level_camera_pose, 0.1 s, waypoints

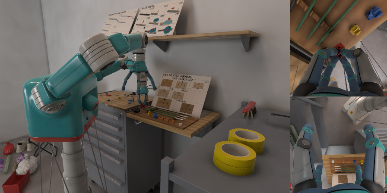R -29 162 837, 0 100 0, -2 0 100, 126, tips 0 -73 123, 72 0 123, 0 72 123, -72 0 123. L -19 347 1219, 0 100 0, 75 1 -66, 7, tips 0 13 123, 12 0 124, 0 -8 122, -11 0 123. Base. Camera 431, 0 24 97, 100 0 0
R493541459500600500498500600126t500500500i500500500m500500500r500500500 L495587555500600500575501434007t500500500i500500500m500500500r500500500 B500500500

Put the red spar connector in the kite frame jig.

R493540459500600500498500600126 L480580584499600500575501434000t500490494i482500490m500513492r516501491
